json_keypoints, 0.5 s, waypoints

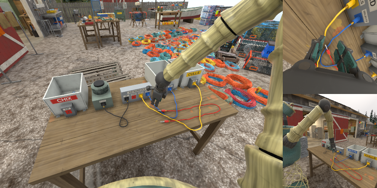R 683 -230 937, 28 0 -96, 71 -67 21, 40. Base. Head -11 40. Camera 133 -17 1490, 75 -15 -64, -19 -98 0
{"arm": {"points": [649.1, -229.8, 1052.2, 661.5, -209.9, 930.8, 704.2, -250.1, 943.4]}, "base": [0.0, 0.0, 0.000], "head": [-0.192, 0.699]}

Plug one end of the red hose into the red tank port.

{"arm": {"points": [605.4, -274.6, 1048.4, 584.8, -270.9, 926.5, 643.8, -281.1, 931.0]}, "base": [0.1, 0.0, 0.001]}
